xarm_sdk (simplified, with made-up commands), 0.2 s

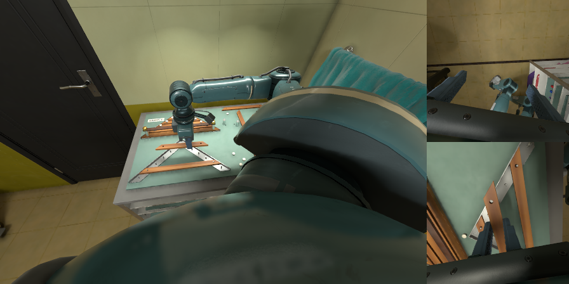R 383 -288 83, 0 0 -100, -71 70 0, 20. L 302 436 237, 1 0 -100, 52 -85 0, 110. Base. Head -51 48. Camera 79 -61 503, 42 -52 -75, -78 -63 0
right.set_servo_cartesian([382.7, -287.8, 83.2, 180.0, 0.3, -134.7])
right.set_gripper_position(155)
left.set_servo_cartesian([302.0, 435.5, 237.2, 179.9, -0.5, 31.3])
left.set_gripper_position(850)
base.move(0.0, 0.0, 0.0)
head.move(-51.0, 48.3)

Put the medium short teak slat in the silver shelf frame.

right.set_servo_cartesian([386.9, -275.4, 57.2, 179.9, 0.3, -133.2])
right.set_gripper_position(2)
left.set_servo_cartesian([302.0, 435.3, 237.5, 179.8, -0.6, 31.3])
base.move(0.0, -0.1, 0.0)
